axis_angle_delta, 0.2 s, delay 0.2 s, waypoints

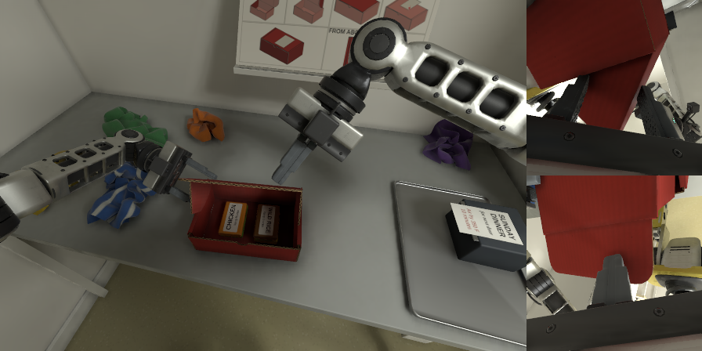R 363 2 1082, -40 52 -75, -32 -85 -42, 0. L 423 169 949, -36 -90 -22, 72 -42 56, 59. Base. Head 5 49. Camera 116 7 1358, 66 6 -75, 9 -100 0

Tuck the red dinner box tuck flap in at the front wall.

right position: -2.8 9.0 0.6; rotation: 0.08 0.98 0.17 10.9
left position: -0.2 0.0 -1.4; rotation: 0.91 -0.42 -0.03 1.9; gripper: 6.0
base: 0.0 0.0 0.0
head: -0.1 0.0
